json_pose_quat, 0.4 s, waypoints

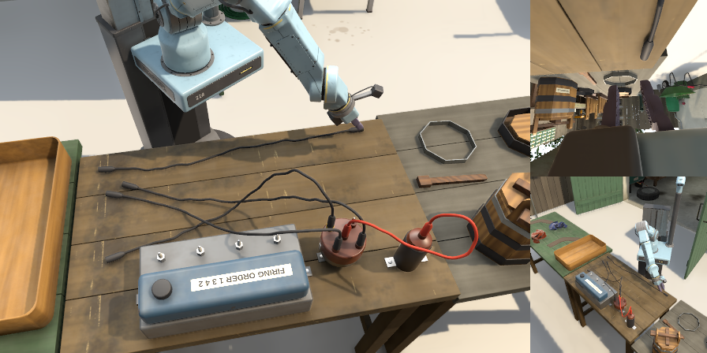R 605 180 86, 32 49 -81, -90 43 -10, 28. Base. Camera 1018 -512 923, -44 38 -82, 66 76 0
{"arm": {"position": [0.605, 0.180, 0.086], "rotation": [0.281, -0.521, 0.796, 0.122], "gripper": 0.028}, "base": [0.000, 0.000, 0.000]}

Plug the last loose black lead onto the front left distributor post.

{"arm": {"position": [0.582, 0.201, 0.058], "rotation": [0.338, -0.453, 0.803, 0.188]}}
